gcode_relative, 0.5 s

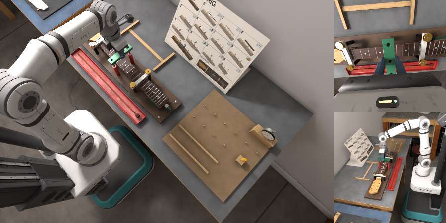R 449 153 139, 0 0 -100, 0 -100 0, 27. Camera 251 -362 891, 20 23 -95, 72 -70 -2

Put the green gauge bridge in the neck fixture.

G91 G1 X-0.3 Y0.0 Z-11.9 A0.0 B0.0 C0.0 S0.0
